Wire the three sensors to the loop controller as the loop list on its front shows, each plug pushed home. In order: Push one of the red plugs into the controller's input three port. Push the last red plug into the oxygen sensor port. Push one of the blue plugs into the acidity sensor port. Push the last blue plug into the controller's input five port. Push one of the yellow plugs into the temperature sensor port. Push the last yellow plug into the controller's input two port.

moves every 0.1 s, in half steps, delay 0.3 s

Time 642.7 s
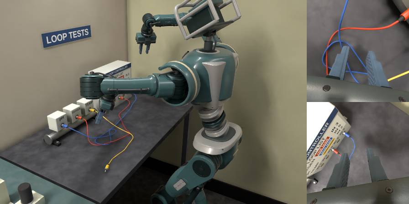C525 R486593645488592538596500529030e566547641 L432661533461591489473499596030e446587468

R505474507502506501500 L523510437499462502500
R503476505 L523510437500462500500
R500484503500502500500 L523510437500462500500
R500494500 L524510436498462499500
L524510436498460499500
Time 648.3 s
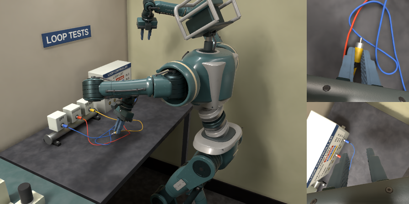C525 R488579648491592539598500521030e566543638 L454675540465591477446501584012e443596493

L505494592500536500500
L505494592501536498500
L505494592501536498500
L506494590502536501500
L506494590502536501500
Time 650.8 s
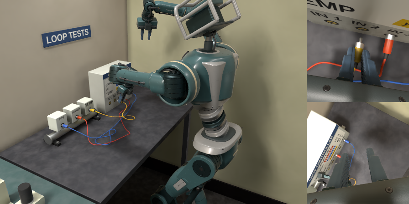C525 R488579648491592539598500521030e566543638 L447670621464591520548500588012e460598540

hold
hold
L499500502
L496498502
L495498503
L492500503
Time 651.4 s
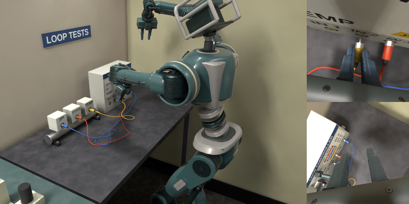C525 R488579648491592539598500521030e566543638 L446671622464591520548500588012e460599540

L490500505
L486500507
L482498508502500504500
L478496510
L475494513505502507500
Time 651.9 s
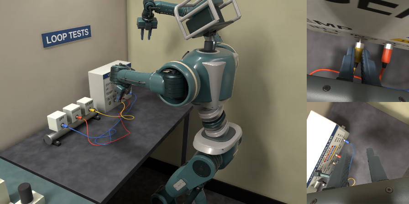C525 R488579647491591539598500521030e566543638 L445671623465592519548500588012e461599541

L471494515506500508500
L467492516508500509500
L467492516506500511500
L467490516
hold
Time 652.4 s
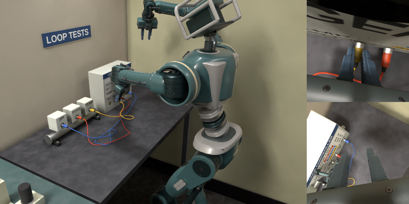C525 R488579647491591539598500521030e566543638 L443671624464591519548500588012e462600542

L467490516508502509500
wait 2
L477492512508502507500
L486494507505502504500
L496496502503502503500
L501498498502502501500
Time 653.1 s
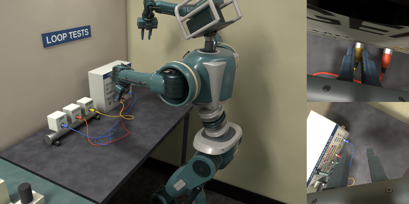C525 R488578647491591540598500521030e566543638 L443671624464592518547501588012e462600542

L504498498
hold
hold
L504498498500502500518
hold
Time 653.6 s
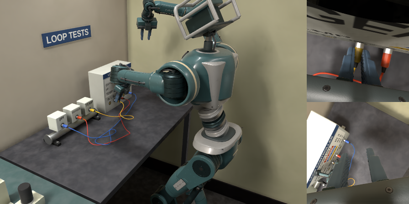C525 R488579648491592539598500521030e566543638 L443671624464591519548500588012e461599541

hold
hold
hold
hold
L505488497
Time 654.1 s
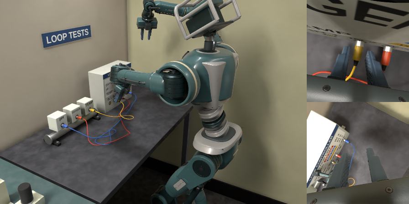C525 R488579648491592539598500521030e566543638 L444670623464591520548500587030e461599541

L516468490500498500500
L535454480
L556452469
L568454464
L574458461
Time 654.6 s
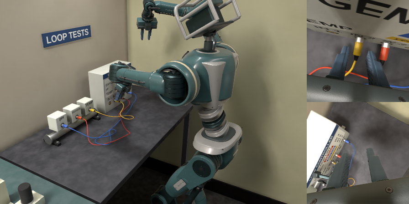C525 R488579648491592539598500521030e566543638 L448665621464591520548500588030e459595539

L567468463
L552478471
L531486482
hold
hold
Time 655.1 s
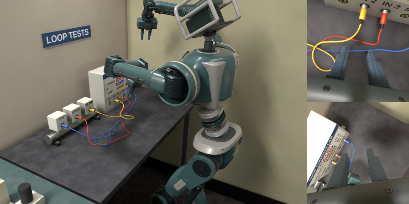C525 R488579648491592539598500521030e566543638 L465655612464591520548500588030e456587535

hold
hold
hold
hold
hold
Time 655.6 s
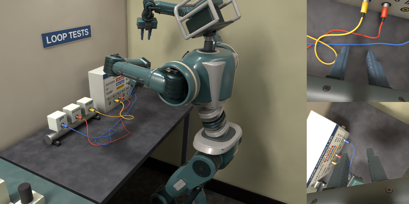C525 R488579648491592539598500521030e566543638 L466654611464591520548500588030e456586534

hold
hold
hold
hold
hold
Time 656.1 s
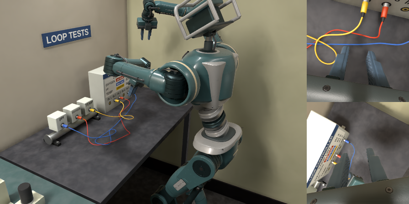C525 R488579648491592539598500521030e566543638 L467654611464591519548500588030e456586535

done
